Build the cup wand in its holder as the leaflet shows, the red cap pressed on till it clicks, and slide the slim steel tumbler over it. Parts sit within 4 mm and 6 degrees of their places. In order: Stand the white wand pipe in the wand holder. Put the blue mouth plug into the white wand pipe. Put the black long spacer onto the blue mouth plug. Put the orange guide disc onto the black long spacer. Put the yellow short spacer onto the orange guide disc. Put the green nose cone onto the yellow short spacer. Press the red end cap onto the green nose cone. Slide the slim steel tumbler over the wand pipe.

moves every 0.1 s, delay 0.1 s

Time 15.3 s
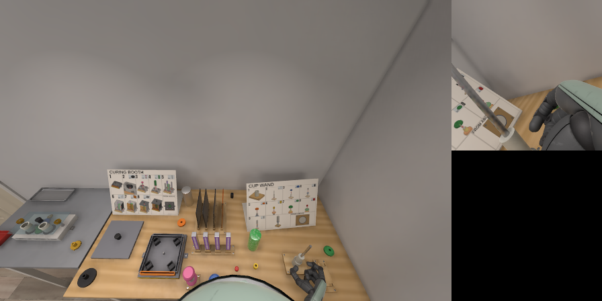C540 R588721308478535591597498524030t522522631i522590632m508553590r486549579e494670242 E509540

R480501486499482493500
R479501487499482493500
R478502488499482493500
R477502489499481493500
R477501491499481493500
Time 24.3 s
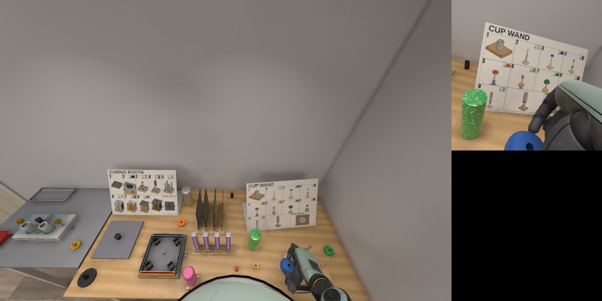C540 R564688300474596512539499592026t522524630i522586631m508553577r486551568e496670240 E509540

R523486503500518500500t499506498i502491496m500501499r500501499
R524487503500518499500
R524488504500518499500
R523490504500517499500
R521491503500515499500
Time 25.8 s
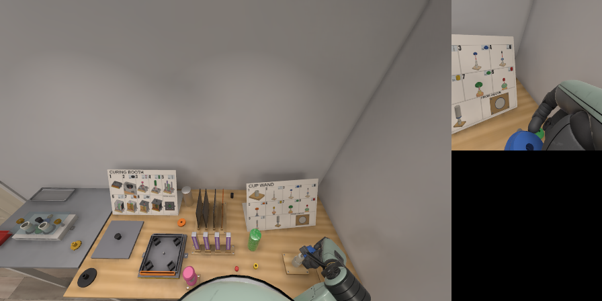C540 R587679309484596521579500562027t521524630i523585631m508554576r486552567e508670245 E509540

R509504520
R506506514500500499500
R503507507
R501510502
R500516500
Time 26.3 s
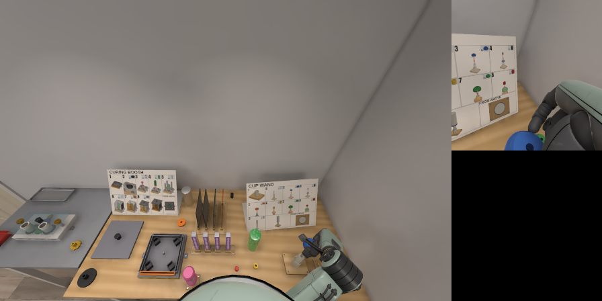C540 R590683316485597520579499562027t521524630i523585631m508554576r486552567e511670247 E509540

R499523500
R500527500
R500530500
R500531500t501506498
R499531500
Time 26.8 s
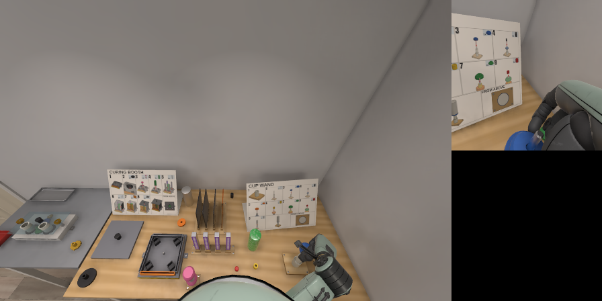C540 R590696316485597520579499562027t521524630i523585631m508554576r486552567e507670244 E509540

R499530499
R500529499
R500523500
R500516500
R500508500
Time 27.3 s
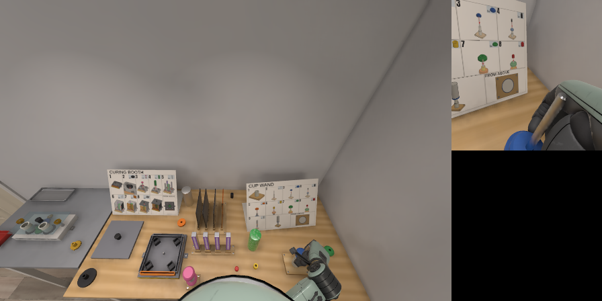C540 R590711316485597521579499562027t522524630i523585630m508554576r486552567e503670242 E509540

hold
hold
hold
R500501500t500503499i500496499
Rt500500499i500499500
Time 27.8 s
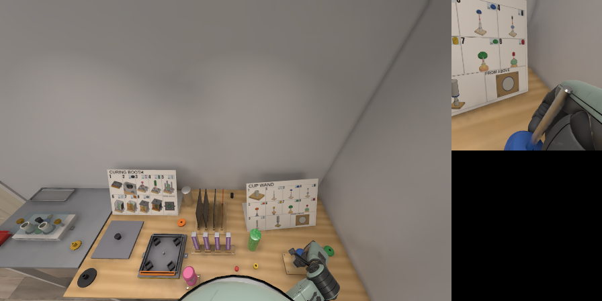C540 R590713316485597521579499562027t522524630i523585630m508554576r486552567e502670242 E509540

Rt500499500i500501500
hold
Rt500498500i500502500
Ri500502500
Rt499497501i499504501m500499503r500499503
R501497498t500499500m500499507r500498506
R503492496m500500507r500499506
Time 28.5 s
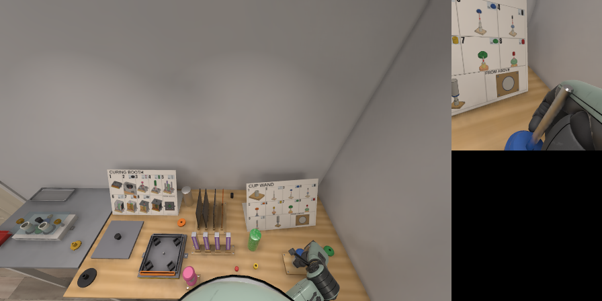C540 R590713316485597521579499562031t522521630i523588631m508554576r486552568e502670242 E509540

R504486495t500501499m500500507r500499507
R504483495t500502499i500500499m500499508r500498507
R503480496500500501500t500505499i500497499m500499506r500498506
R502478497t501505499i501495499
R501474499i500496500
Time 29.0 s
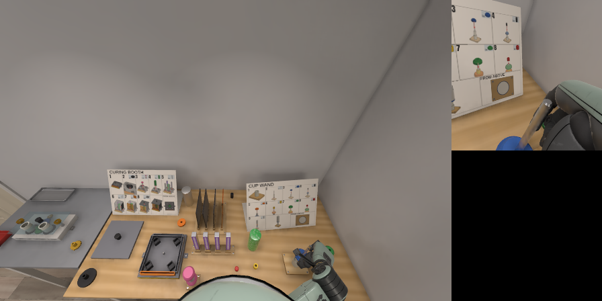C540 R591705314485597521579499562029t522523629i522590631m508552589r487548579e504670243 E509540

R500470501500500501500i500495500
R498468503t500504500i500495500
R496469505499500502500
R492470511t500503500
R487471518t500500499i500498500r500500499
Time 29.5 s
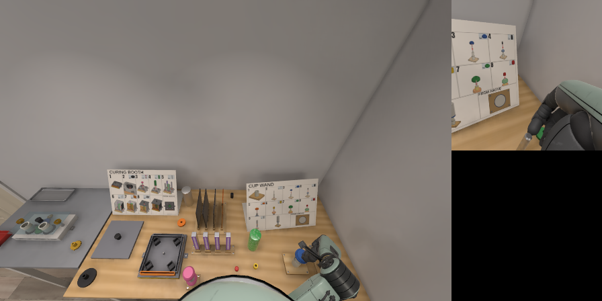C540 R591689315483596521579500561019t522529629i523582631m508552589r487548580e509670245 E509540

R480475528500500501500t500502499i501496499m500500497r500500497
R474482536500501502500t500501500i500501500m500500501r500501500
R470488541499501502500i500502500m500500501r500500501
R469491543499500502500
R469494543500500502500
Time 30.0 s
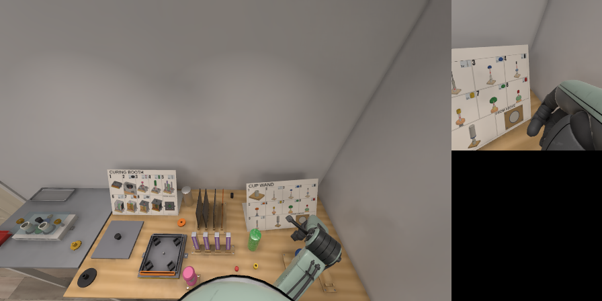C540 R579677331482596520580503560016t522531628i523581630m508552589r487549579e513670251 E509540

R470495543
R470496543500500502500
R469496543
R469496543500500502500
R469496543
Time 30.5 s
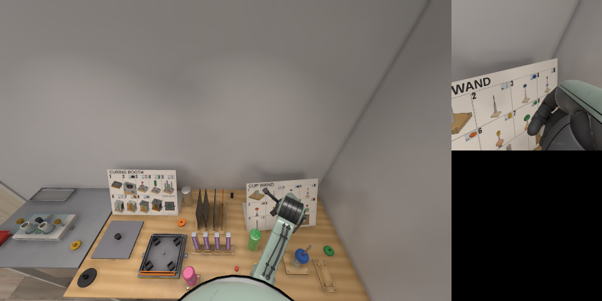C540 R560674357479596518580506560017t522531628i523582630m508552590r487548580e515667265 E509540

R469496543500501501500
R470497543500501501500
R469497543500500502500
R469498543
R469500543501501502500
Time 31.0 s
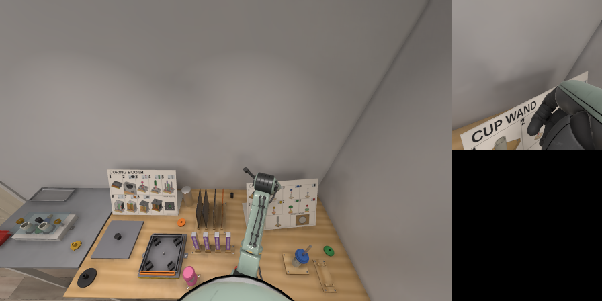C540 R544673378477596517581509559017t522531628i523582630m508552590r487548580e514663278 E509540

R469503543
R469507541500500501500
R468512539500500502500
R469519536501501503500
R470526532501502503500
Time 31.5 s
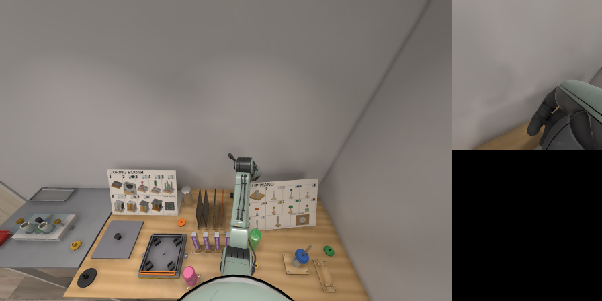C540 R527676402474595517581512558017t522531628i523582630m508552590r487548580e510656294 E509540

R472534525502502503500
R475541518503501504500
R480546512503501505500
R487549507504501505500
R494553502505501506500
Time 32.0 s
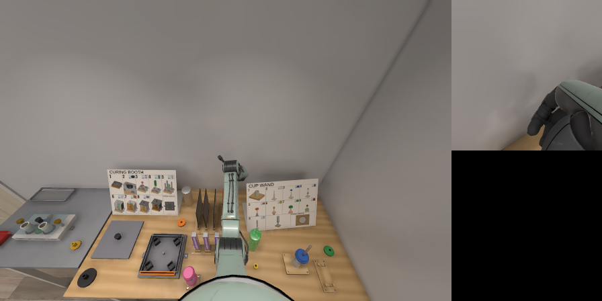C540 R511698415467592520581517556017t522531628i523582630m508552590r487548580e505654298 E509540

R502554497505500507500
R508551493505500506500
R510546491505500505500
R508538491503500504500
R505527494502500503500
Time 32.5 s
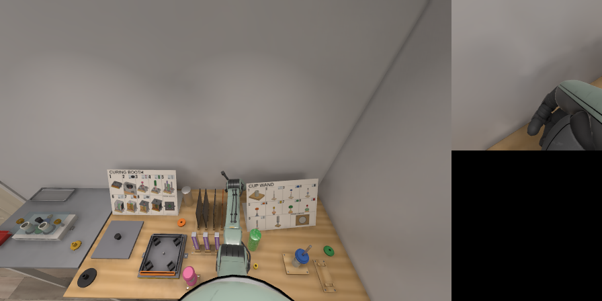C540 R511722414458587526579521558017t522531628i523582630m508552590r487548580e507657293 E509540

R504515497
R502507498
hold
hold
R500501501
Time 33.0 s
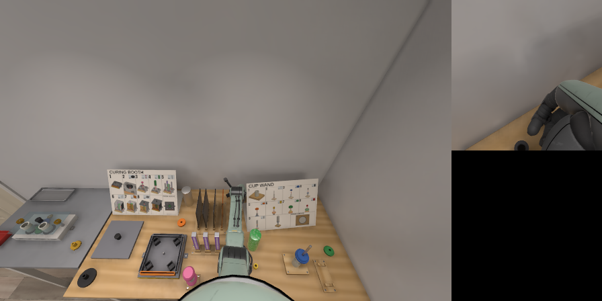C540 R512730413456585527578522558017t522531628i523582630m508552590r487548580e508657292 E509540

R498508506
R496515510t500501500i500498500
R497517507t500505500i500495500
R499517502
R500516499i501495500
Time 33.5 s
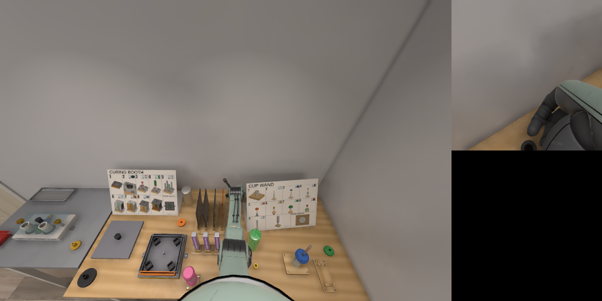C540 R511737415456586527578522558013t522534628i523579630m508552590r487548580e508653298 E509540

R501513499i501495500
R501508499t500501500i501495500
R500504500t500498499i500499499
Rt500501499i500499499m500500497r500500498
Rt500504498i500497498m500499496r500500496
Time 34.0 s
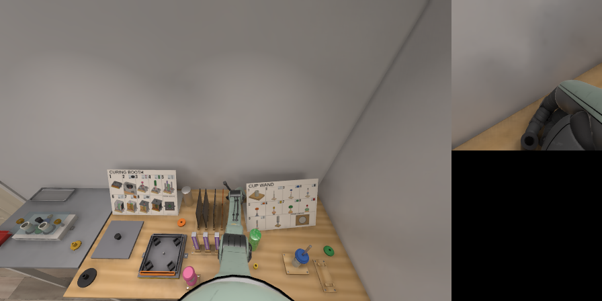C540 R511742415456586527578522558009t522535629i524574630m508552590r487548580e508652301 E509540

hold
Rt501505499i501494498m500500496r500500496
R500499500t500504499m500500496r500500497
R500493500i501494498m500500496r500500497
R500485500t500505499i501494498m500500496r500501497
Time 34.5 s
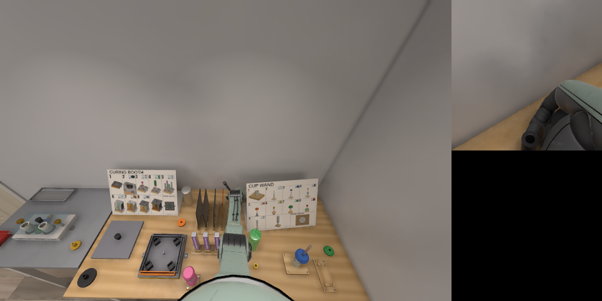C540 R511742415456586527578522558007t523537628i524573630m508552583r487548574e508652301 E509540

R500474500500501499500m500500496r500501497
R499463500499503499500
R498454503499506498500m500501497r500501497
R498449505498508497500
R499447506497508496500
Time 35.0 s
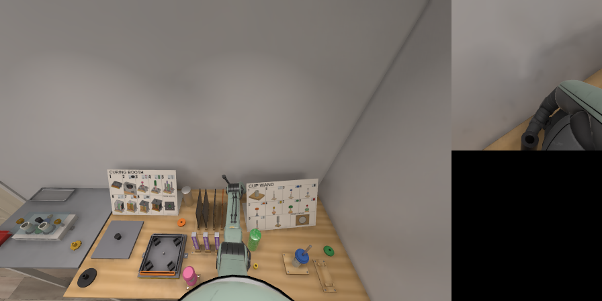C540 R511722416460587530583520553007t522537628i524573631m508553577r487550569e505656295 E509540

R501447507497508496500i501494497m500501499r500502498
R504447505497509496500
R509448500497510496500
R514450494497509497500
R518452489498509498500
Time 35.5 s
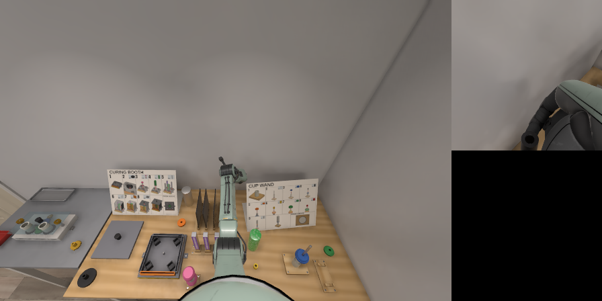C540 R514694417472591532592516536007t522537628i524573631m508554576r486552567e503653300 E509540

R522457481499509498500
R524462475500510498500
R526470468500510498500
R527477463500510498500
R528484459500510499500
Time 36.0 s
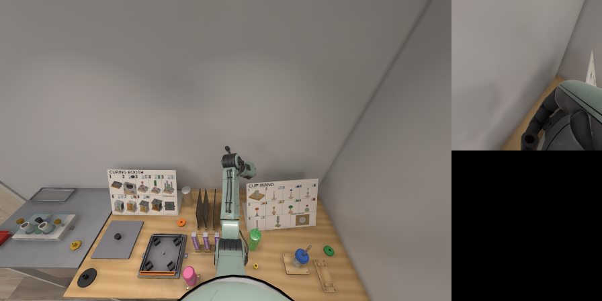C540 R526674406480591536597513521007t522537628i524573631m508554576r486552567e505655297 E509540

R528489457500511499500
R528495455501511499500
R528498454501510499500
R528499454501510499500
R528500455501511499500
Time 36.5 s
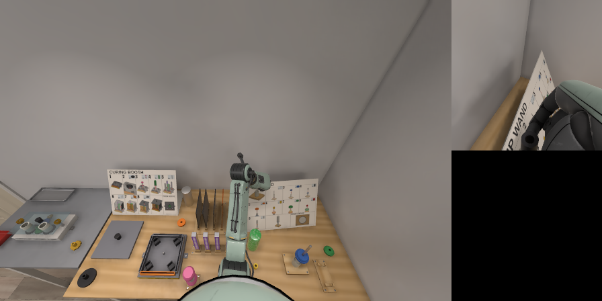C540 R541668383489590541599511502007t522537628i524573631m508554576r486552567e508662283 E509540

R528501455501511500500
R527501455501510499500
R527501454501510499500
R528502453501511499500
R528502454501511499500
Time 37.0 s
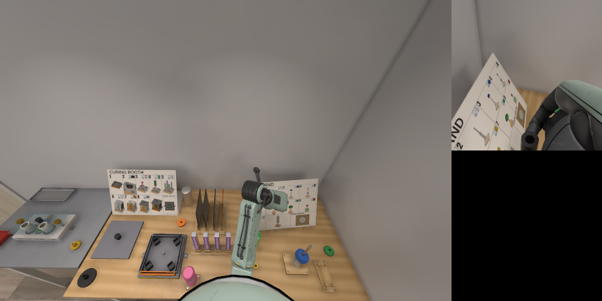C540 R557668358499589546598510483007t522537628i524573631m508554576r486552567e509667266 E509540

R527502455501511499500
R527502455500511499500
R528503454500511499500
R528505454501511499500
R527507456501511499500
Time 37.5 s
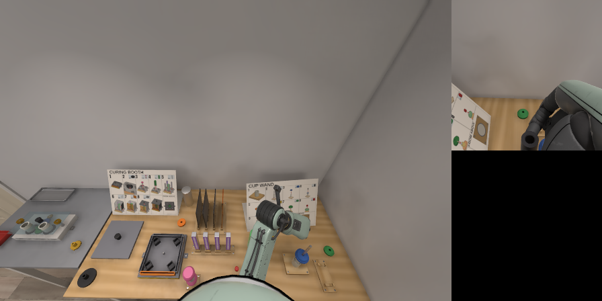C540 R572669333509588547593510464007t522537628i524573631m508554576r486552567e508670252 E509540

R524510460501511499500
R520514466501511498500
R513517477500508498500
R507516489500506499500
R503510497
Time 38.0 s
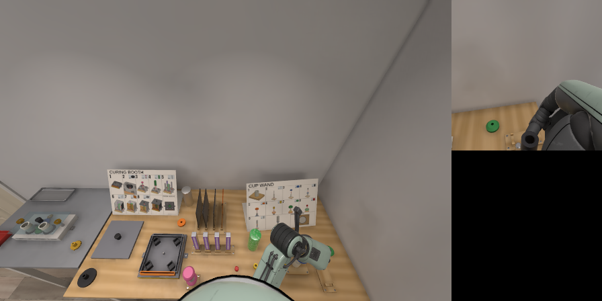C540 R584676313519586547585510448007t522537628i524573631m508554576r486552567e501670240 E509540

hold
R500501500
hold
R501500501499500499500
R508501505498500497500
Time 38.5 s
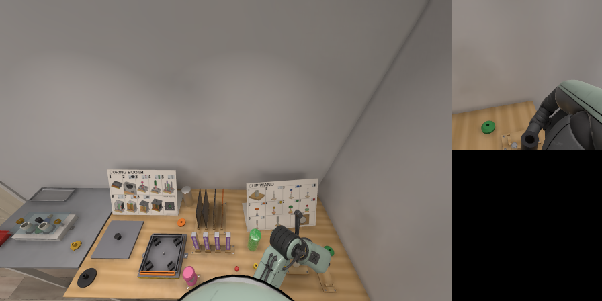C540 R585678312520586546584510446007t522537628i524573631m508554576r486552567e501670239 E509540

R514503510498500496500
R513506509499500497500
R508509506499500498500
R503510502i501493496
R501512500500500499500
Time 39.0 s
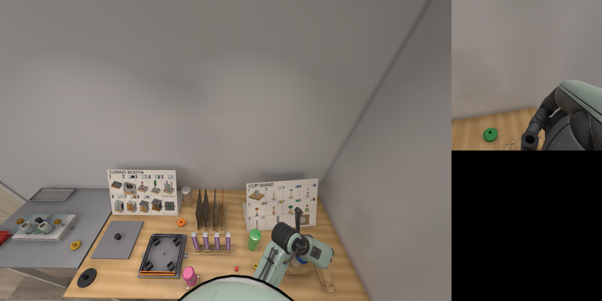C540 R590682316524587544584504446007t522537628i524573631m508554576r486552567e503670242 E509540

R500519500
R500526500
R500529500
R500531500
R500531500
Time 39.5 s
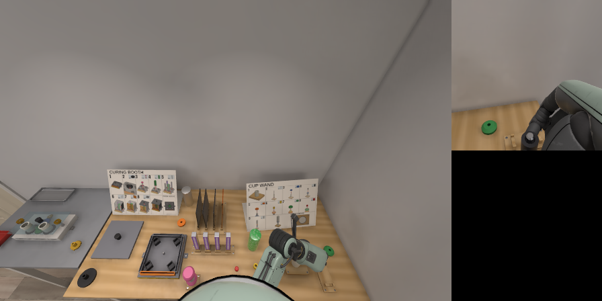C540 R591694316525586544584503446007t523537628i524573630m508554576r486552567e500670238 E509540

R499529499
R499523499
R500516500
R500509500
hold
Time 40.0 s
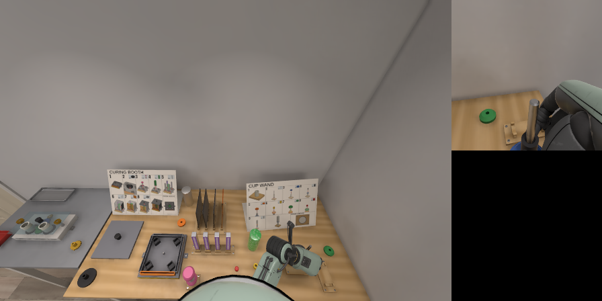C540 R591707316525586544584503446007t523537628i524573630m508554576r486552567e498670236 E509540

hold
Rt499504499
Rt499503499i501495497
R500500500t500501500i500498499
R500501500t501500500i500501500
Rt501499500
